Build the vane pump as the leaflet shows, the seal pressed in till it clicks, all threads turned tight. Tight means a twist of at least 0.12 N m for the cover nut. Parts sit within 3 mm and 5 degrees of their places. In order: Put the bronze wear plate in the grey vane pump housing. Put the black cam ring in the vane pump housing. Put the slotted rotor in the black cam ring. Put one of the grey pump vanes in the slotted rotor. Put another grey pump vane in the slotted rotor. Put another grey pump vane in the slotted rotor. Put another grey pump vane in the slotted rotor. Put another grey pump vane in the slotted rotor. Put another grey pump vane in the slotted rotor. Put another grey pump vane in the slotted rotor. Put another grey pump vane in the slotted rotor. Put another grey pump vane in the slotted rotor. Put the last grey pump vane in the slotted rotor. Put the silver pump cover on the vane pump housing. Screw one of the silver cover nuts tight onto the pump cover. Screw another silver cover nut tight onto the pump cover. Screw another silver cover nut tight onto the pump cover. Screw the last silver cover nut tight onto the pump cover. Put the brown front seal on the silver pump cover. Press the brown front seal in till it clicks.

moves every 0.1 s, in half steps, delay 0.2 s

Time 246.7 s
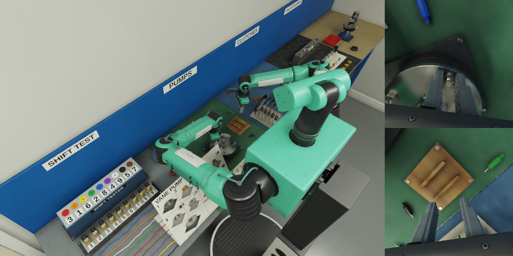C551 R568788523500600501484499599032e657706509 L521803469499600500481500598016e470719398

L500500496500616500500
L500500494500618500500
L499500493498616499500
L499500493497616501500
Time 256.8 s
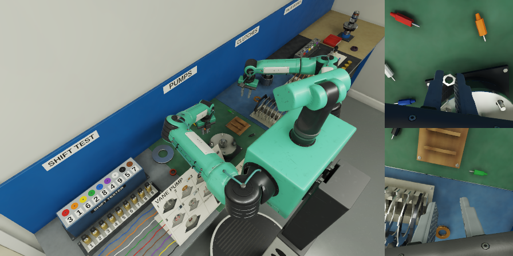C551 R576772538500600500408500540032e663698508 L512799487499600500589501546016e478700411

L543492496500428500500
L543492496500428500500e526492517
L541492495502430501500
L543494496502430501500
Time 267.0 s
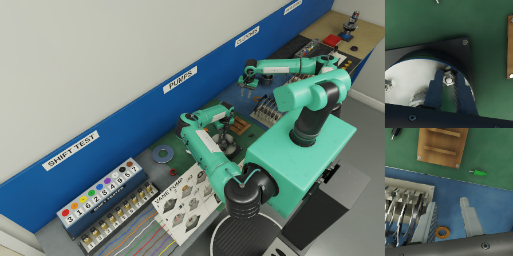C551 R576772538500600500408500540032e663698508 L537802486499600499594501535016e492704418

L503498499501616498500
L503498499501616498500
L503498499501618498500
L503498499500618500500
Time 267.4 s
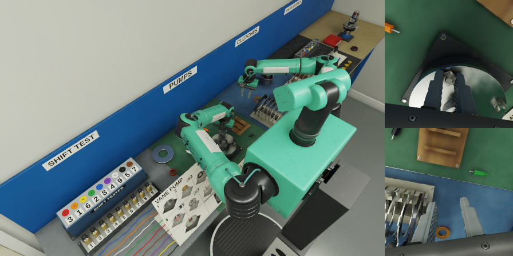C551 R576772538500600500408500540032e663698508 L537803486499600500589501454016e492704418

L503498497498616499500
L503498497499616497500
L503498497499616497500
L503498497499616497500
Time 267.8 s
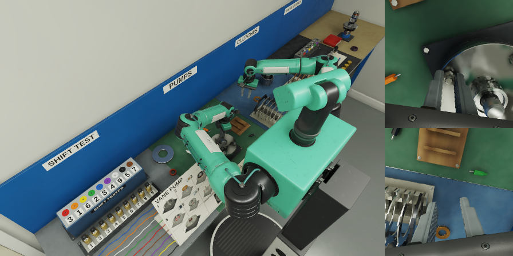C551 R576772538500600500408500540032e663698508 L537803486499600500525500403016e492705418

L503498497498616499500
L504498495498616499500
L504498495498616499500
L504498495498618499500
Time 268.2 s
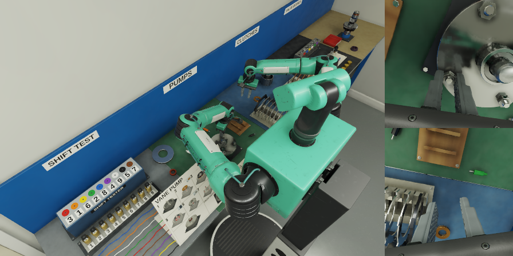C551 R576772538500600500408500540032e663698508 L537803486499600500445499417016e491705418

L504498495498618499500
L502498494498608499500
L502496494498570499500
hold
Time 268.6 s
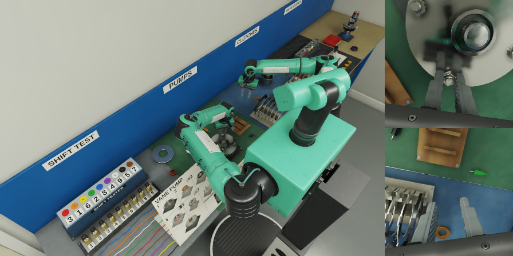C551 R576772538500600500408500540032e663698508 L537803487499600500401499485016e491706418

hold
hold
L502496494500484500511
L502496494500462500500e509498506
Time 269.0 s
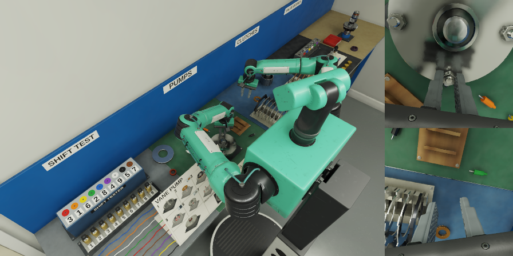C551 R576772538500600500408500540032e663698508 L537803487499600500400499506016e491706418

L500498496500428500500
L499498497500402500500
L499498497500388500500
L499498497500384500500
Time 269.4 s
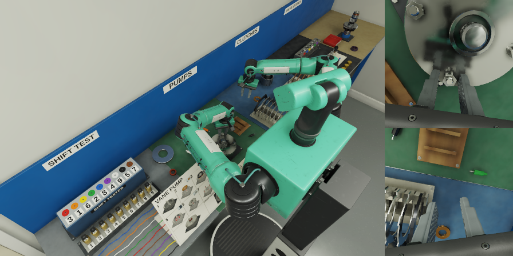C551 R577772538500600500408500540032e663698508 L538803486499600500405499470027e491705418

L501498496502384501500
L501498496502384501500
L501496498502384501500e506498502
L499498497500384500500
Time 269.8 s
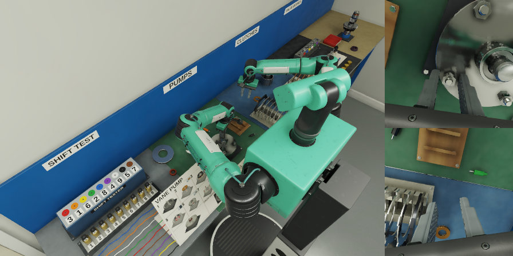C551 R576772538500600500408500540032e663698508 L538803486499600500458499409027e492705418

L499498497500384500500
L500498496502384501500
L501498496502384501500
L501498496502384501500
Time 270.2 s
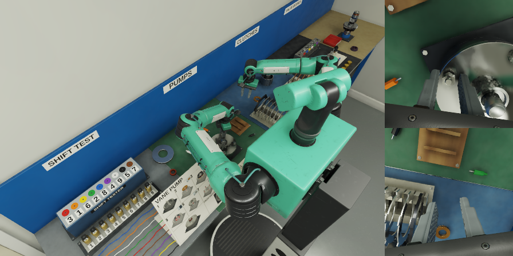C551 R577772538500600500408500540032e663698508 L537803486499600499539499408027e492705418

L499498497502384501500e504498501
L499496497502384501500
L501498498500384500500
L501498496500384500500
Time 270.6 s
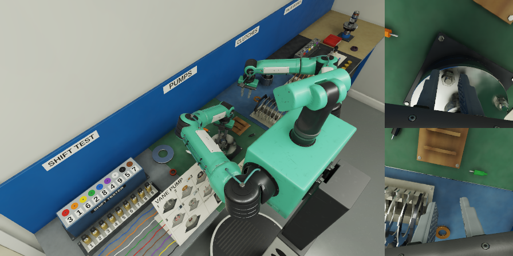C551 R576772538500600500408500540032e663698508 L537803486499600500594501467027e492705418

L500498496502384501500
L500498496502384501500
L499498497502384501500
L501498498500384500500e507498503
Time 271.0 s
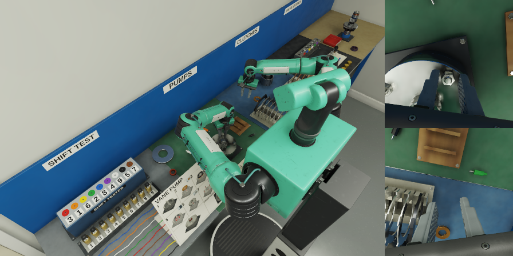C551 R576772538500600500408500540032e663698508 L538803486499600500588501548027e492705418

L501498498500384500500
L500498496500384500500
L500498496502384501500
L499498497502392501500
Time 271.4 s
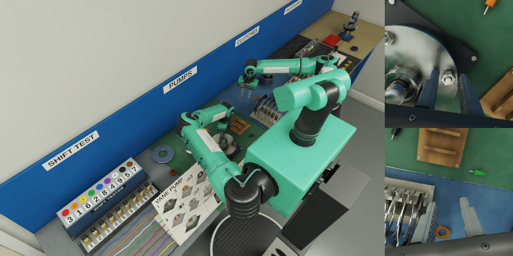C551 R576772538500600500408500540032e663698508 L538803486499600500523501597027e492704419

L499498497500430500500
hold
L501496496500496500500
hold
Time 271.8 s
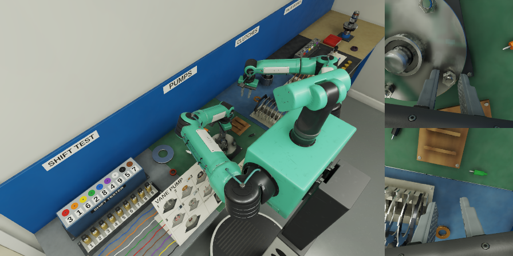C551 R576772538500600500408500540032e663698508 L537803486499600500462500592027e492704419

hold
L499500497500516500473
L499500497500538500500
L499500497500570500500
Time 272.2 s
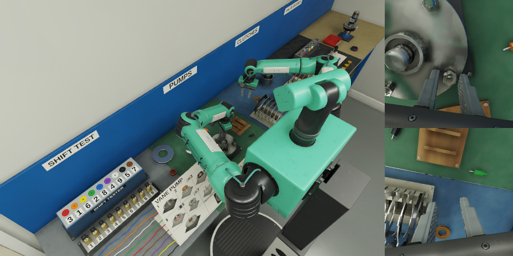C551 R576772538500600500408500540032e663698508 L538802486499600500462500593027e492704419

L500500496500598500500
L500500496500612500500
L499500497500616500500
L501500498500616500500
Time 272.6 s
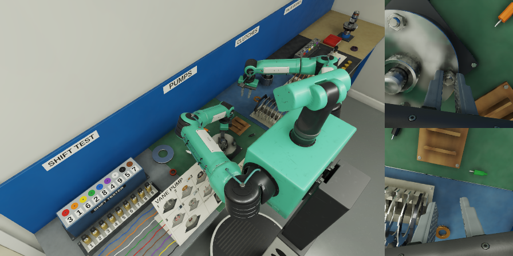C551 R577772538500600500408500540032e663698508 L538803486499600500517500599016e492704419

L501500498498616499500
L501500498498616499500
L501498498500618500500
L501498498500618500500
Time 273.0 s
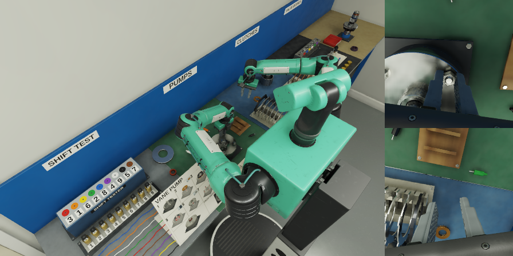C551 R576772538500600500408500540032e663698508 L537803486499600499584501554016e492705418

L501498498500616500500
L503498499500616500500
L503498499498616499500
L503498499498616499500e509500504
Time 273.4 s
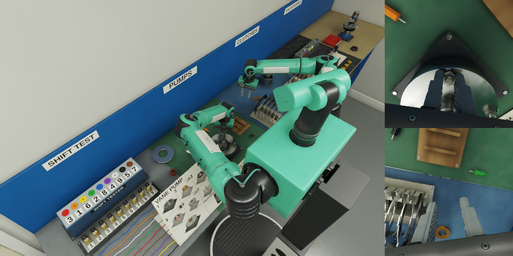C551 R576772538500600500408500540032e663698508 L537803486499600500596501473016e491705418

L503498499501616498500
L503498497501616498500
L503498497499616497500
L503498497498616499500
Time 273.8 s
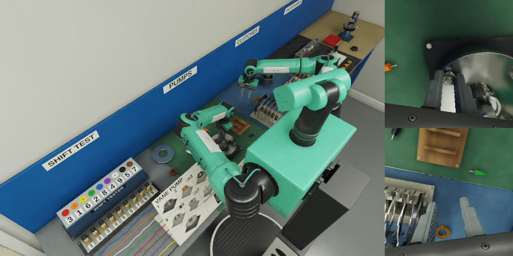C551 R576772538500600500408500540032e663698508 L537803486499600500544500410016e492705418

L503498497498616499500
L503498497498616499500
L503498497498616499500
L504498495498616499500
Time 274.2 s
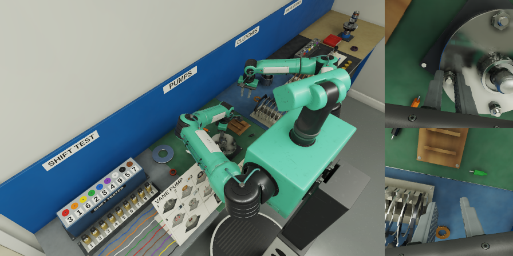C551 R576772538500600500408500540032e663698508 L537803486499600500463500407016e492705418

L504498495498616499500
L504498495498618499500
L502498494498610499500
L502498494498570499500
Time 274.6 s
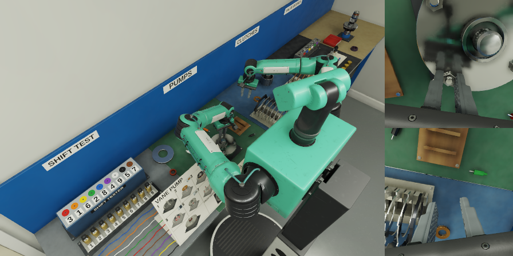C551 R576772538500600500408500540032e663698508 L537803487499600500406499465016e491705418

L502498494498528499500
hold
hold
L502496494500482500511
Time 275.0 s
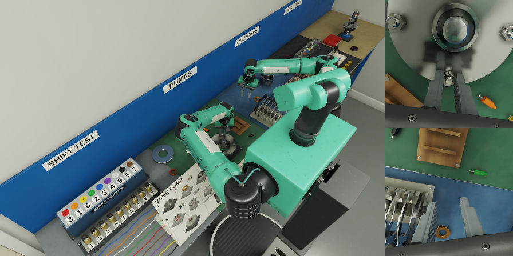C551 R577772538500600500408500540032e663698508 L537803487499600500400499507016e491706418

L502496494500460500500
L500498496500428500500
L499498497500402500500e506500502
L499498497500388500500
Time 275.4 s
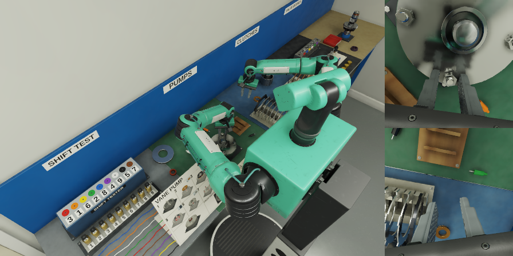C551 R577772538500600500408500540032e663698508 L538803486499600500401499488027e491706418

L501498498500384500500
L501498496500384500500
L501498496502384501500
L499496497502384501500
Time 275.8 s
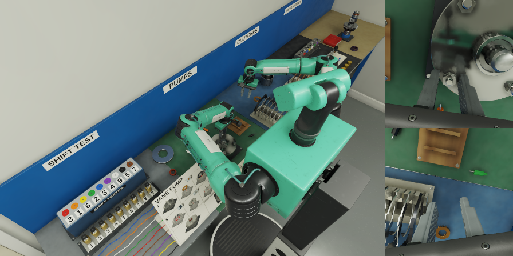C551 R576772538500600500408500540032e663698508 L538803486499600499440499420027e492705418

L499498497502384501500e506498502
L499498497502384501500
L501498496502384501500
L501498496500384500500
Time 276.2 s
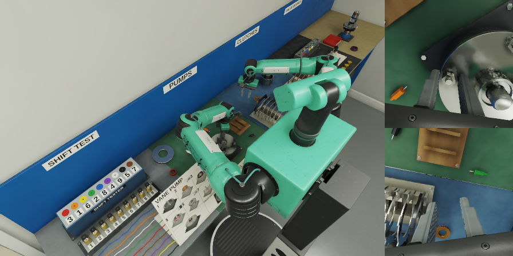C551 R576772538500600500408500540032e663698508 L537803486499600500519500402027e492705418

L500498496501384498500
L499498497502384501500
L499498497502384501500
L501498496502384501500e507498505
